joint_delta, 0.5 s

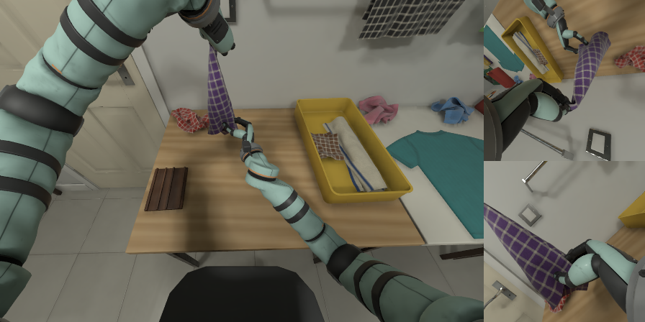R joints 29 7 -34 102 -24 -39 149, 561 44 182, 53 84 3, 84 -54 0, 6, tips 13 30 104, 18 48 105, 4 51 105. L joints 90 38 -37 102 91 -116 -35, 579 57 408, 94 20 -27, 5 70 71, 0, tips 12 -44 100, 18 -47 105, 4 -43 103. Torso joints 235. Base. Head 0 46. Camera 143 0 550, 59 0 -81, 0 -100 0

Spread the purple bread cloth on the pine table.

R502503502499504501499494t504530484i498479490m500488495 Lt505480486i499521489m500506497 B500500500
